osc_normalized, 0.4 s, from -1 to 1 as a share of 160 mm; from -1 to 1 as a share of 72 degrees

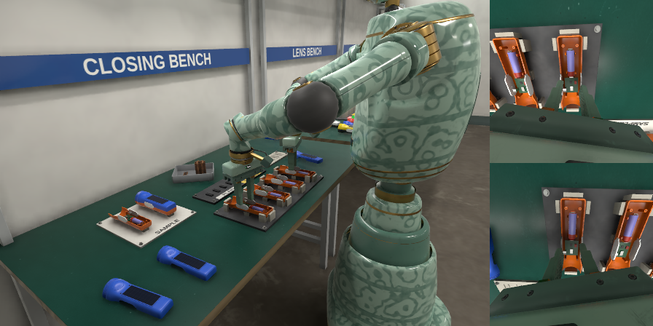R 351 -20 53, 0 -3 -100, 11 99 -3, 31. L 461 265 53, 0 -3 -100, 59 81 -3, 31. Base. Camera 248 1013 452, 25 -90 -35, -97 -25 -5

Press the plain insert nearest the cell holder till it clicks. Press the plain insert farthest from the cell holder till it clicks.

[0.000, -0.002, 0.095, 0.026, -0.011, 0.002, 0.44, 0.001, 0.001, 0.088, 0.019, -0.005, 0.001, 0.44, 0.000, 0.000, 0.000]
